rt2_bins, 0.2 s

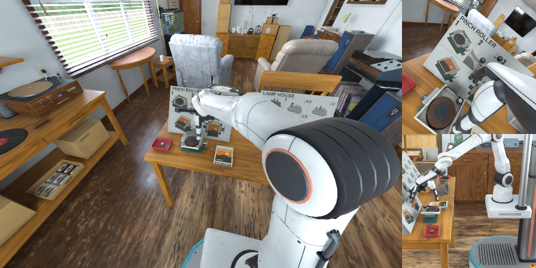R 623 310 127, 3 5 -100, 99 14 4, 136, tips 22 -14 176, 33 148 177, 8 145 178, -14 57 93, -30 56 85. Camera 22 175 658, 71 15 -69, 21 -98 0

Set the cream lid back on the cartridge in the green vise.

0 128 128 128 128 128 128 0 128 128 128 128 128 128 128 132 129 128 128 128 128 128 128
